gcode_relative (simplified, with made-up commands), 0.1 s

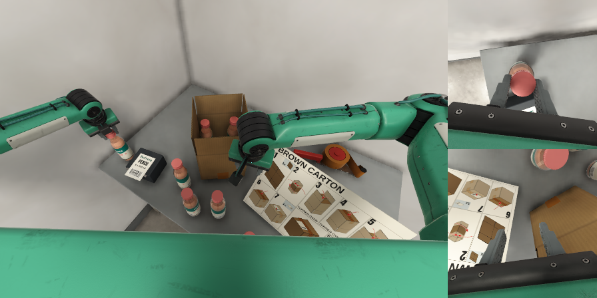R 412 -65 265, 14 -5 -99, 29 96 -1, 55. L 600 479 181, 21 18 -96, 67 -74 1, 37. Base. Head 2 55. Camera 127 4 782, 56 2 -83, 3 -100 0

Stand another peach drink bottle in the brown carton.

T1 G91 G1 X-9.1 Y16.5 Z-7.7 A0.5 B0.1 C-0.5 S54.7
T2 G91 G1 X-0.8 Y-0.2 Z11.1 A0.0 B0.0 C0.0 S26.7
